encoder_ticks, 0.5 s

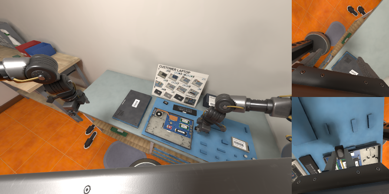R joints 71 60 -108 116 -62 -23 78, 362 -394 904, 0 0 -100, -89 46 0, 25. L joints 106 51 -115 121 -74 2 68, 440 339 1090, 0 0 -100, 100 0 0, 110. Torso joints 891. Base. Camera 125 -12 1582, 62 -3 -78, -5 -100 -1
2854,2736,821,3364,1342,1784,2939,25,3252,2634,742,3426,1203,2072,2819,110,891,0,0,2048

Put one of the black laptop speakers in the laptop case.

2824,2668,808,3485,1293,1689,3108,16,3252,2632,742,3425,1203,2072,2820,110,892,0,0,2048
